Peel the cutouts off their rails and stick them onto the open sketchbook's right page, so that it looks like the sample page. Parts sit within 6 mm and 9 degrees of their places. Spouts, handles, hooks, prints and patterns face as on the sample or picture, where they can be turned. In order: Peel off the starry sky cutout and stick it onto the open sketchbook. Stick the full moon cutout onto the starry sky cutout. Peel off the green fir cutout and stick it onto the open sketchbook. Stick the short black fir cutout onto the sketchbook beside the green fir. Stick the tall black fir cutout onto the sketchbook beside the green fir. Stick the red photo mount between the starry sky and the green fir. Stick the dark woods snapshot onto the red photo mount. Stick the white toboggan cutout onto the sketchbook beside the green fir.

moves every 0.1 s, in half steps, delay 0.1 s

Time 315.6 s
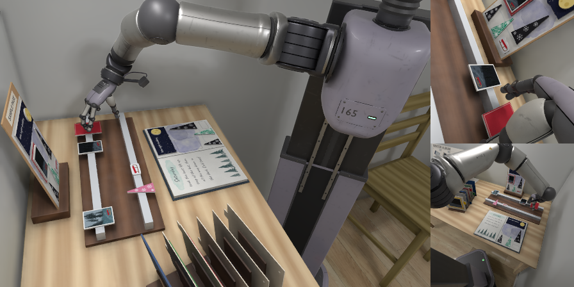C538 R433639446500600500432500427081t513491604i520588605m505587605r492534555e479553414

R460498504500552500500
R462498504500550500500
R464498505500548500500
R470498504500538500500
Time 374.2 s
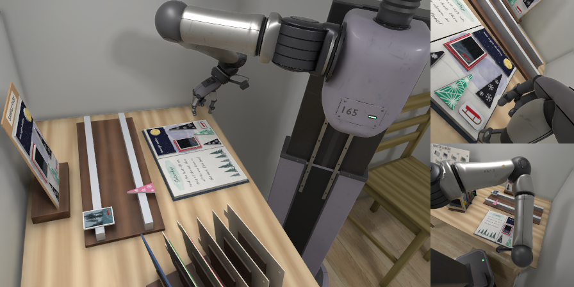C538 R504642477500600500408500460030t513510605i512569606m505536562r492534555e482562441

R482412489
R478418488
R480434488
R484452490
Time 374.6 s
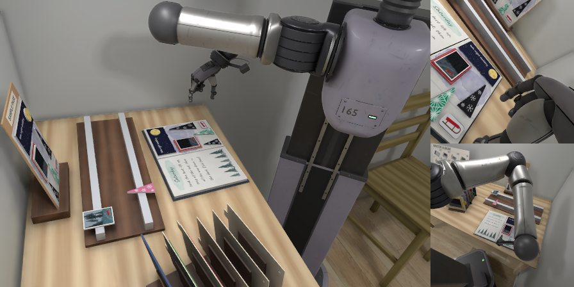C538 R502628476500600500408500460040t512503605i513576605m505536562r492534555e480561433

R489472493
hold
hold
hold
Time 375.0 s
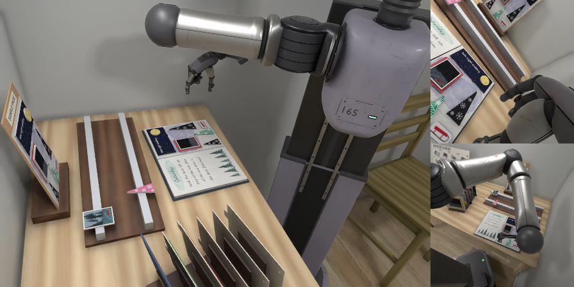C538 R499622475500600500408500460041t513503605i513576605m505536562r492534555e479561429

hold
hold
hold
hold
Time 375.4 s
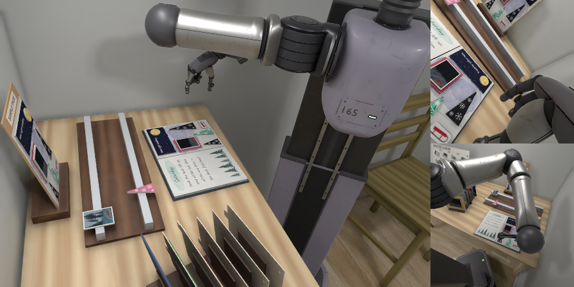C538 R499622475500600500408500460041t513503605i513576605m505536562r492534555e479561429

hold
hold
hold
hold
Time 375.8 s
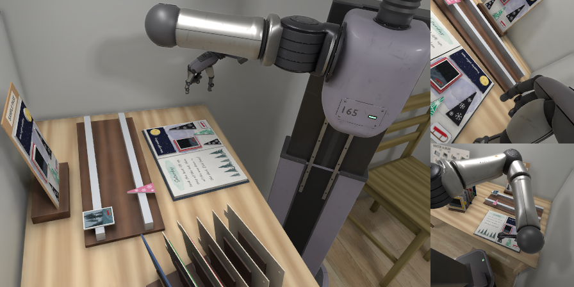C538 R499622475500600500408500460041t513503605i513576605m505536562r492534555e479561429

done
